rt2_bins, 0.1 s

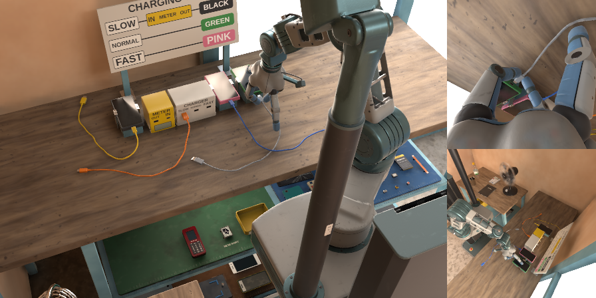R 560 -34 53, 22 0 -97, 3 100 0, 8, tips 0 -14 158, 110 0 149, 0 14 158, -110 0 149. Base. Camera -489 534 1123, 62 -26 -74, -38 -92 0

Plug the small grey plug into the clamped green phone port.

0 130 127 128 128 128 128 255 128 128 128 128 128 128 128 128 128 128 128 128 128 128 128
